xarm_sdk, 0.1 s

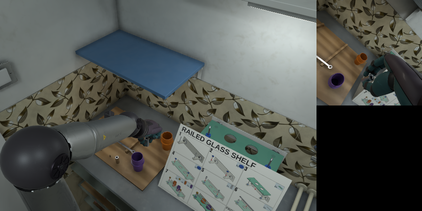R 483 104 1093, 0 0 -100, 100 10 0, 9, tips 16 34 124, 24 58 126, 6 58 125, -10 43 56, -22 41 51. Base. Camera 24 -288 1834, 59 44 -68, 60 -80 0
arm.set_servo_cartesian([482.6, 104.5, 1093.3, 179.9, 0.1, 95.5])
arm.set_gripper_position(78)
arm.move_thumb(15.6, 34.4, 124.0)
arm.move_index(23.8, 58.3, 125.6)
arm.move_middle(5.6, 58.0, 125.2)
arm.move_ring(-10.1, 43.2, 55.8)
arm.move_little(-21.9, 41.4, 51.3)
base.move(0.0, 0.0, 0.0)

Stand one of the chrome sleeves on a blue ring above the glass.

arm.set_servo_cartesian([515.7, 51.1, 1136.7, 179.9, 0.1, 90.0])
arm.set_gripper_position(0)
arm.move_thumb(16.5, 44.1, 121.1)
arm.move_index(22.7, 52.7, 123.8)
arm.move_middle(5.6, 53.2, 123.2)
arm.move_ring(-10.2, 43.5, 55.6)
arm.move_little(-21.3, 40.9, 52.0)
base.move(0.0, 0.1, 0.0)
